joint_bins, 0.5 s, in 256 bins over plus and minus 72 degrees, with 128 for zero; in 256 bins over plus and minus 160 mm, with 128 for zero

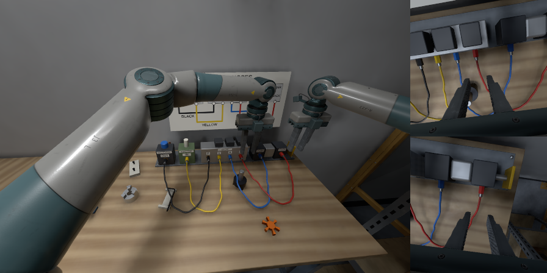R joints 103 55 -92 92 -83 98 -147, 627 -392 987, 1 0 -100, 8 -100 0, 36. L joints 110 -10 -103 65 -65 84 -104, 608 -178 986, 0 0 -100, 8 -100 0, 36. Torso joints 619. Base. Camera 145 -1 1364, 83 1 -55, 2 -100 0

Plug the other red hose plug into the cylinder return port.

129 132 129 135 129 129 131 72 130 129 128 135 129 125 133 72 128 128 128 128
